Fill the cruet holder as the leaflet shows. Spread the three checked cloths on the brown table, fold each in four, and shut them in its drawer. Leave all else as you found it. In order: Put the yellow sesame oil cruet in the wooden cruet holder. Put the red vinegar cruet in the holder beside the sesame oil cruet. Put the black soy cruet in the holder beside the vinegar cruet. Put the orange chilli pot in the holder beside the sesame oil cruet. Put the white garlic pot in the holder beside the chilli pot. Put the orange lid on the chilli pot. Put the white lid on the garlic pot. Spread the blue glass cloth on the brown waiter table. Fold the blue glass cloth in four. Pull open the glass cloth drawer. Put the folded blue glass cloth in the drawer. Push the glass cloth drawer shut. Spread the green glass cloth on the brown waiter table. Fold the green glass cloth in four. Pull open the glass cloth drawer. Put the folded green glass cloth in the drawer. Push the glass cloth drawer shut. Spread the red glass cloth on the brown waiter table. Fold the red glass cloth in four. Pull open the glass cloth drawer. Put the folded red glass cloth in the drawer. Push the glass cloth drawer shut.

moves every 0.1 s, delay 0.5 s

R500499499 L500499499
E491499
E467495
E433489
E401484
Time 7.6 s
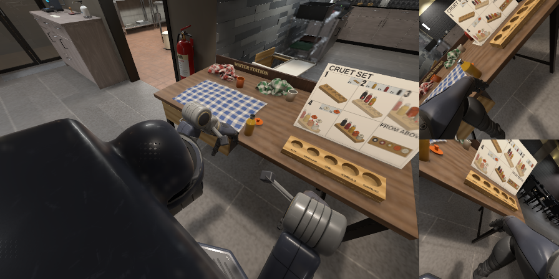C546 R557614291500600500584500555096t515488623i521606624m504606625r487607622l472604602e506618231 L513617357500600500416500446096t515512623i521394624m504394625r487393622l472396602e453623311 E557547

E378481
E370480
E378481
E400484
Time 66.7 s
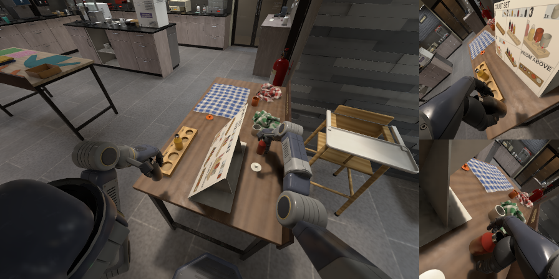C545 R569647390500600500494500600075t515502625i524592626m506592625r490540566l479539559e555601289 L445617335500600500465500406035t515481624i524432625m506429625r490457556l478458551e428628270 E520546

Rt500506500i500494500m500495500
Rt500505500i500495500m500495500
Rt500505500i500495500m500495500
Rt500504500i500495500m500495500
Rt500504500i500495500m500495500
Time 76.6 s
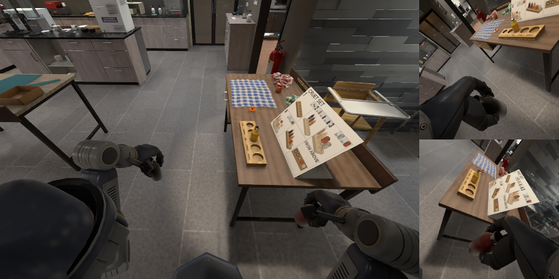C545 R573619295500600500535500594035t516520624i524572626m507568625r490543556l478542551e547632235 L445616335500600500465500406035t516481624i524432625m507429625r490457556l478458551e427628271 E520546

B505566418
B505566417
B505566417
B505566418
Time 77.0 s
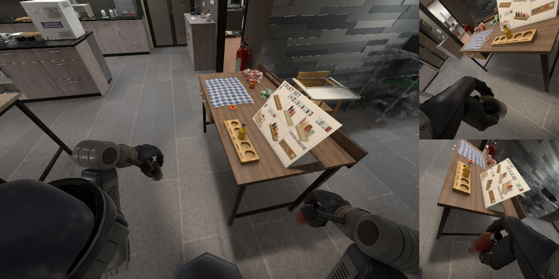C545 R574619295500600499535500594035t516520624i524572626m507568625r490543556l478542551e547632235 L445616335500600500465500406035t516481624i524432625m507429625r490457556l478458551e427628271 E520546

Rt501522495m499492497 B505564419
B505562421
B504561424
B504559427
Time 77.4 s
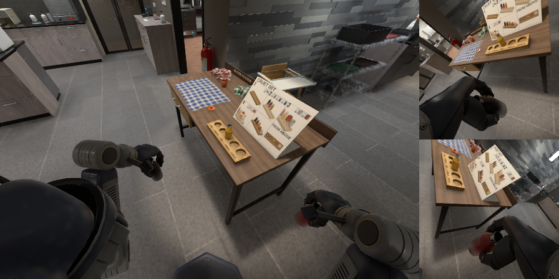C545 R574619295500600500535500594035t516520624i524572626m507568625r490543556l478542551e544632235 L445616335500600500465500406035t516481624i524432625m507429625r490457556l478458551e425628274 E520546

B504556430
B503553434
B502549438
B502545443
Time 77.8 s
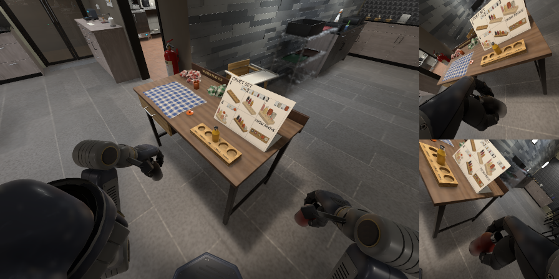C545 R574619295500600499535500594035t515520624i524572626m506568625r490543556l478542551e548632235 L445617335500600500465500406035t516481624i524432625m507429625r490457556l478458551e428628271 E520546

B502541448
B502537453
B502533459
B501528465
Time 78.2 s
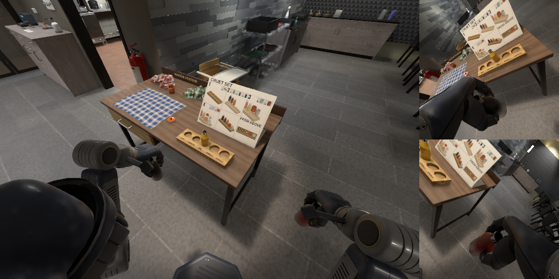C545 R574619295500600499535500594035t515520624i524572626m506568625r490543556l478542551e548632235 L445617335500600500465500406035t516481624i524432625m507429625r490457556l478458551e428628270 E520546

B500523472
B500518478
B500512484
B500507491
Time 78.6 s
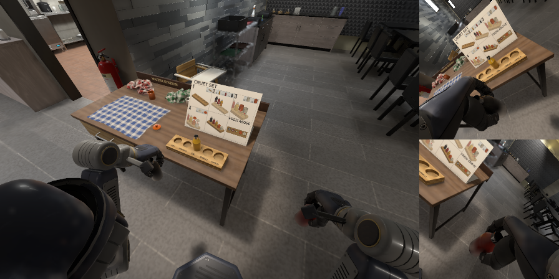C545 R574619295500600499535500594035t515520624i524572626m506568625r490543556l478542551e546632234 L445617335500600500465500406035t516481624i524432625m507429625r490457556l478458551e426628272 E520546

B500504497
B502507500
B503515501
B505526501
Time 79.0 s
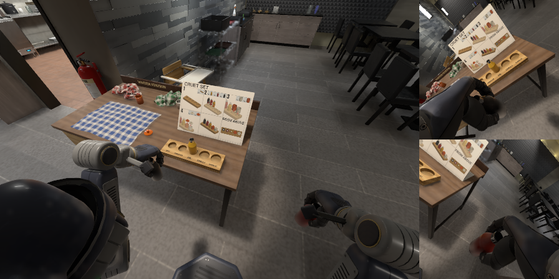C545 R574619294500600499535500594035t515520624i524572626m506568625r490543556l478542551e548632234 L445617335500600500465500406035t516481624i524432625m507429625r490457556l478458551e428628270 E520546

B506535500
Lm499511496 B508543500
B509550500
B510555500
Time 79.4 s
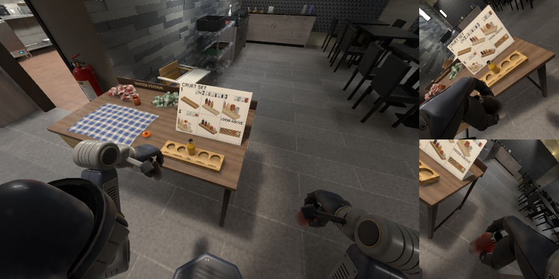C545 R573619295500600499535500594035t515520624i524572626m506568625r490543556l478542551e547632235 L445616335499600500465500406035t516481624i524432625m507429625r490457556l478458551e427628271 E520546

B511559500
B512562500
B512564501
B512564501
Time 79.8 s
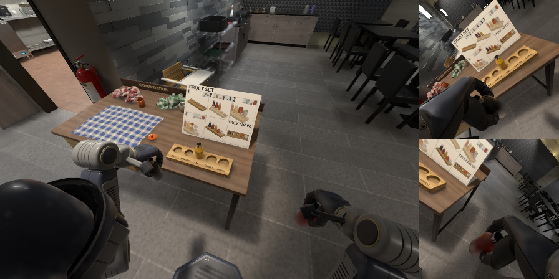C545 R573619295500600499535501594035t515520624i524572626m506568625r490543556l478542551e547632235 L445616335500600500465500406035t516481624i524432625m506429625r490457556l478458551e427628270 E520546

B512563500
B511560500
B510556500
B509551500
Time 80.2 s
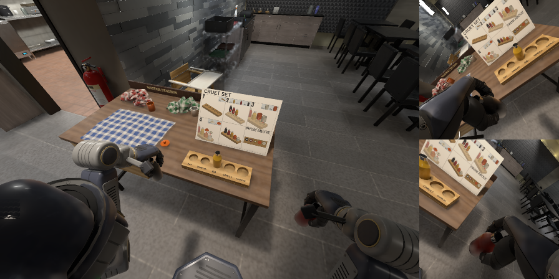C545 R573619295500600499535500594035t515520624i524572626m506568625r490543556l478542551e547632235 L445616335500600500465500406035t516481624i524432625m506429625r490457556l478458551e427628271 E520546

Rt503522495i498487497 B508544500
B507537501
B506529501
B504520500
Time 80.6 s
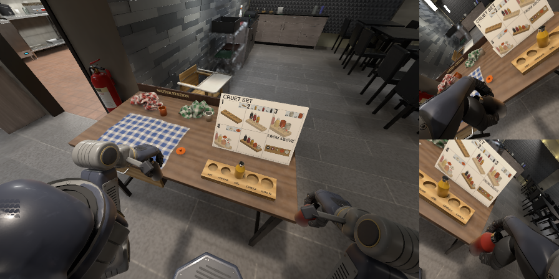C545 R574619294500600499535501594035t515520624i524572626m506568625r490543556l478542551e548632234 L445617335500600500465500406035t516481624i524432625m506429625r490457556l478458551e428628270 E520546

B502510500
hold
hold
hold
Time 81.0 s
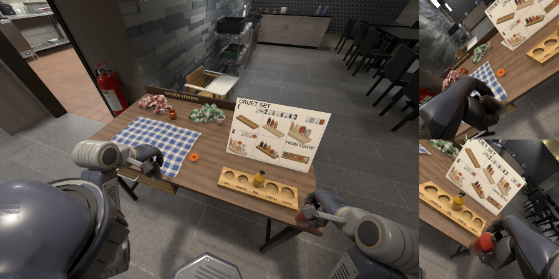C545 R574619294500600499535501594035t516520624i524572626m506568625r490543556l478542551e548632234 L445617335500600500465500406035t516481624i524432625m506429625r490457556l478458551e428628270 E520546

hold
hold
hold
hold
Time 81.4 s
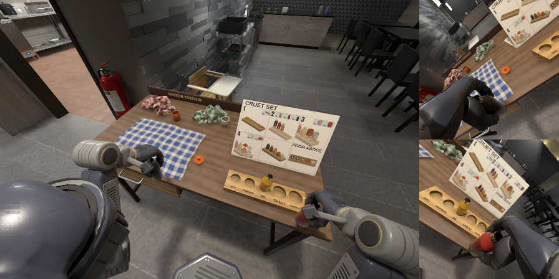C545 R574619294500600499535501594035t516520624i524572626m506568625r490543556l478542551e548632234 L446617335500600500465500406035t516481624i524432625m506429625r490457556l478458551e428628270 E520546

hold
E498500
Rt501522495m500492498 E481502
E454506
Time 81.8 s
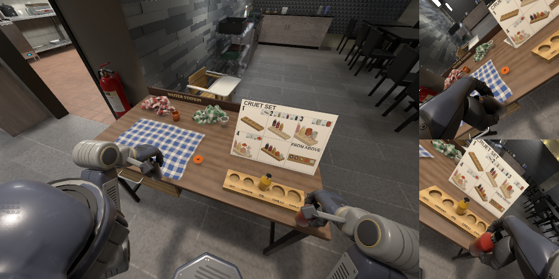C545 R573619295500600499535501594035t516520624i524572626m506568625r490543556l478542551e547632235 L445616335500600500465500406035t516481624i524432625m506429625r490457556l478458551e427628270 E520546

E431510
E426511
E444508
Lt500478495
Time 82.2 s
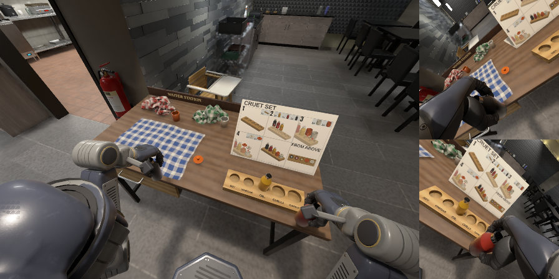C545 R573619295500600499535501594035t516520624i524572626m506568625r490543556l478542551e547632235 L445616335500600500465500406035t516481624i524432625m506429625r490457556l478458551e427628270 E520546

hold
hold
hold
hold
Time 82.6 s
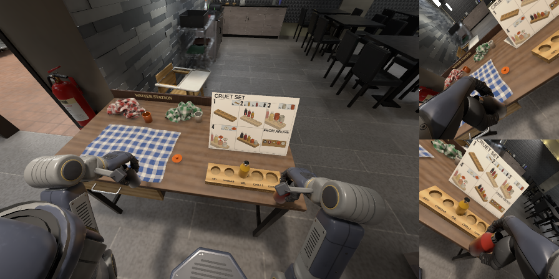C547 R557618312500600499511501599035t515520624i524572626m506568626r490543556l478542551e546631247 L423616321500600500488500401035t516481624i524432625m506429625r490457556l478458551e421628253 E506548

hold
R493500500500499500500
R485500502500497500500
R474501504500496500500
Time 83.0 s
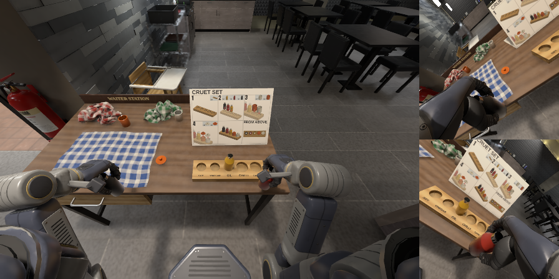C548 R549618319500600499500501600035t515520624i524572626m506568626r490543556l478542551e544631253 L414616313500600500499500400035t515481624i524432625m506429625r490457556l478458551e419628245 E500549

R465501506500494500500
R458502507500493501500
R454502507501492501500
R453502508501492501500
R454502509500492501500
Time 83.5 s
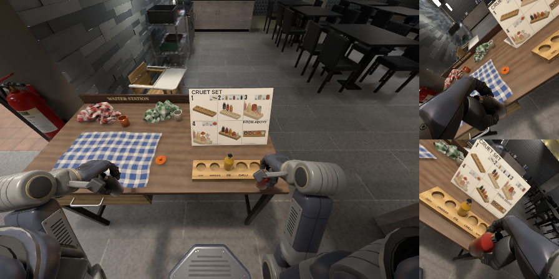C548 R545618319501600499498501600035t515520624i524572626m506568626r490543556l478542551e544631253 L414616313500600500499500400035t515481624i524432625m506429625r490457556l478458551e419628246 E500549

R458502513500492500500
R465503518501493500500
R475504528501493501500
R485506536500493501500
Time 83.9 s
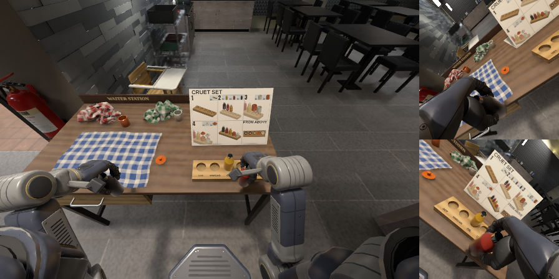C548 R530619322500600499490501599035t515520624i524572626m506568626r490543556l478542551e543631255 L414616313500600500499500400035t515481624i524432625m506429625r490457556l478458551e420628245 E500549

R493508541500494501500
R497510540501495501500
R499517528501497501500
R501523513
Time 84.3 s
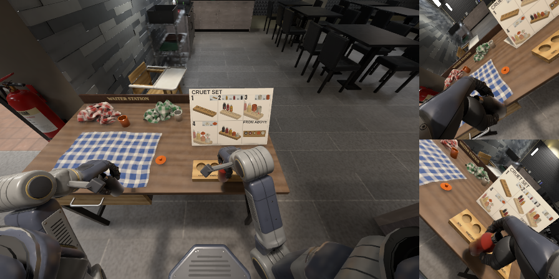C548 R509621329501600500477500597035t515520624i524572626m506568626r490543556l478542551e538630262 L414616313500600500499500400035t515481624i524432625m506429625r490457556l478458551e420628245 E500549

R503521502
R503514499
R502506499
hold
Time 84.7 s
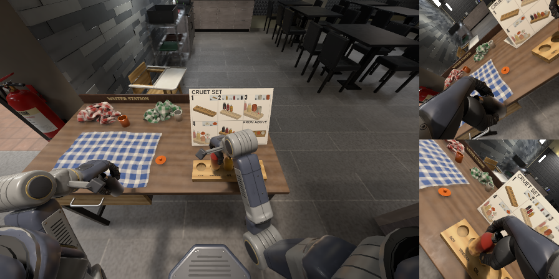C548 R504625346500600499467501595035t515520624i524572626m506568626r490543556l478542551e534627271 L414616313500600500499500400035t515481624i524432625m506429625r490457556l478458551e420628245 E500549

hold
R501499499
hold
hold
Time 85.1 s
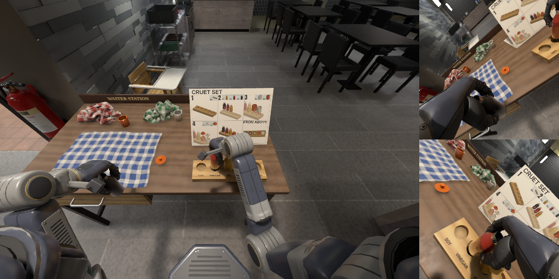C548 R504634350500600500467500594035t515520624i524572626m506568626r490543556l478542551e536628268 L414616312500600500499500400035t515481624i524432625m506429625r490457556l478458551e420628245 E500549

hold
R501500499
R501502500
R500504500500499499500
R501504500
R501504500
R501504500
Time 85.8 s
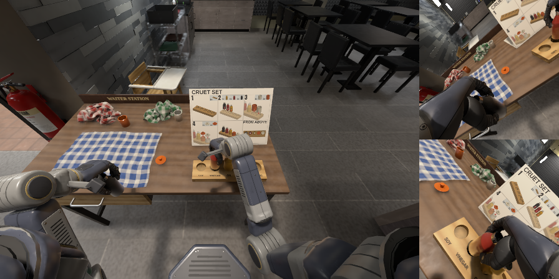C548 R504634350500600500467500594035t515520624i524572626m506568626r490543556l478542551e537628267 L414616313500600500499500400035t515481624i524432625m506429625r490457556l478458551e420628245 E500549

R501504499
R501505499
R501505499
R501504499
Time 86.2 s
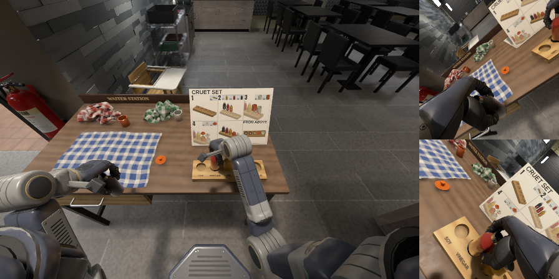C548 R504636350501600500466500594035t515520624i524572626m506568626r490543556l478542551e537628267 L414616313500600500499500400035t515481624i524432625m506429625r490457556l478458551e420628245 E500549

R501504499 Lt502478495m500511497
R500505499
R500504499
R501504499
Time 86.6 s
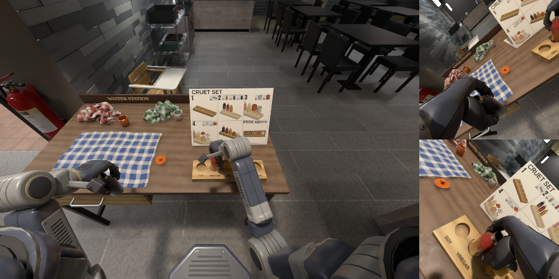C548 R504638351501600500466500594035t515520624i524572626m506568626r490543556l478542551e538629266 L414616312500600500499500400035t515481624i524432625m506429625r490457556l478458551e420628245 E500549

R501504499
R501504499
R501504499
R501499499
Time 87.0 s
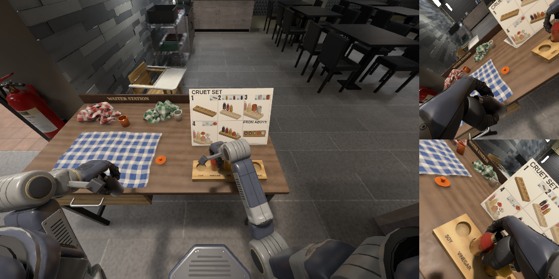C548 R504641351501600500466500594035t515520624i524572626m506568626r490543556l478542551e538629264 L414616313500600500499500400035t515481624i524432625m506429625r490457556l478458551e420628245 E500549

hold
hold
hold
hold
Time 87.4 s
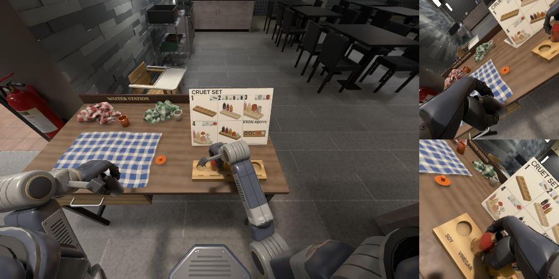C548 R504643351500600500466500594035t515520624i524572626m506568626r490543556l478542551e539629264 L414616313500600500499500400035t515481624i524432625m506429625r490457556l478458551e420628246 E500549

hold
Rt502513498i499492498m500495498
Rt500502500i500499500m500499500
Rt500499500i500501500m500501500
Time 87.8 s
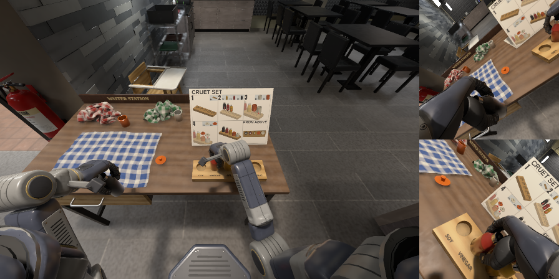C548 R504643351500600500466500594035t515520624i524572626m506568626r490543556l478542551e539629264 L414616313500600500499500400035t515481624i524432625m506429625r490457556l478458551e420628245 E500549

Rt500498500i500503500m500503500
Rt500498500i500504500m500504500
Rt500495500i500506500m500509500r500499501l500499501
Rt500488500i500513500m500516500r500499502
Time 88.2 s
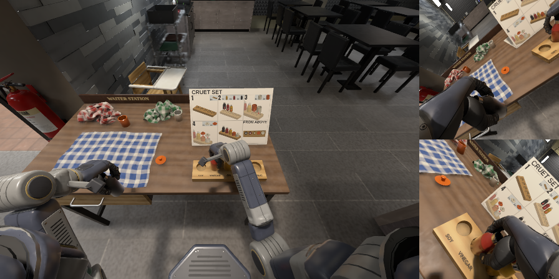C548 R504643351501600500466500594036t515519625i524572625m506568626r490543556l478542551e539629264 L414616313500600500499500400035t515481624i524432625m506429625r490457556l478458551e420628245 E500549

Rt500491500i500510500r500498506l501498505
Rr500499504l501499503
Rl501499506
Rr500498503
